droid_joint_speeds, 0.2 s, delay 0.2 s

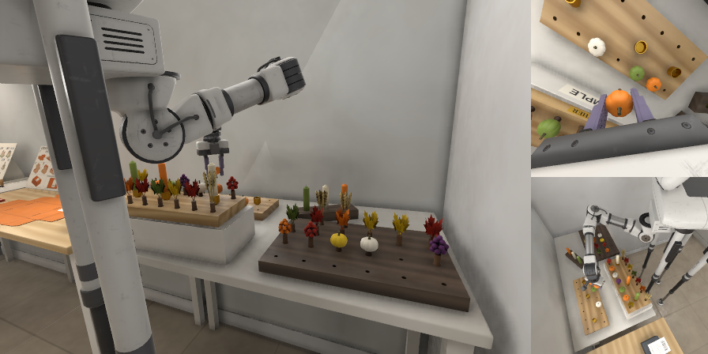R joints 12 109 -96 113 -74 78 29, 565 318 176, -1 0 -100, 93 -36 0, 39. Torso joints 676. Base. Camera 49 -531 382, 65 72 -23, 73 -68 -5

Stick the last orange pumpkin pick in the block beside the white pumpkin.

[-0.82, -0.30, -0.28, -0.80, -0.13, -0.01, -0.02, 0.69, 0.000, 0.000, 0.000, 0.00]
